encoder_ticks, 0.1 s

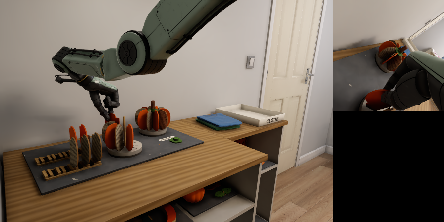R joints -16 45 47 -44 -99 80, 734 38 144, -16 -16 -98, 31 -94 10, 0, tips 19 48 149, 22 67 150, 8 53 81, -13 50 71. Torso joints 729. Base. Camera -109 386 386, 77 -59 -24, -60 -80 2
1864,2566,2578,1551,922,2959,0,19,48,149,22,67,150,8,53,81,-13,50,71,729,0,0,2048

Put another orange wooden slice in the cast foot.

1870,2553,2599,1560,920,2944,0,20,54,147,23,60,148,8,53,81,-13,50,71,729,0,0,2048
